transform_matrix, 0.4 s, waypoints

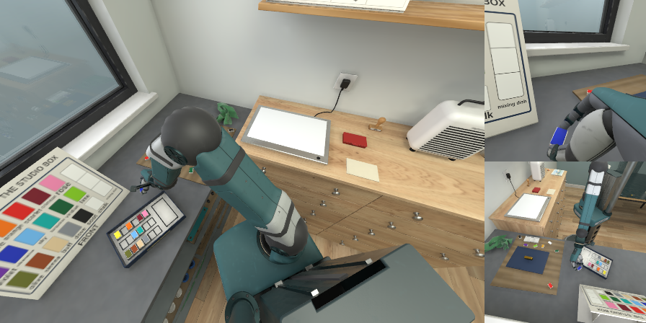R 473 434 62, -4 61 -79, 100 7 0, 15, tips 16 25 124, 15 66 125, 6 44 68. Base. Camera 8 146 710, 54 -22 -81, -37 -93 0
matrix: -0.058 0.998 -0.039 0.473 0.789 0.070 0.610 0.434 0.611 0.004 -0.791 0.062; gripper: 0.015; thumb: 0.016 0.025 0.124; index: 0.015 0.066 0.125; middle: 0.006 0.044 0.068
base: 0.000 0.000 0.000

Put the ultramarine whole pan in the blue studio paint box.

matrix: -0.197 0.968 -0.156 0.358 0.754 0.251 0.607 0.481 0.627 0.002 -0.779 0.061; gripper: 0.000; thumb: 0.017 0.032 0.123; index: 0.016 0.060 0.124; middle: 0.006 0.044 0.065
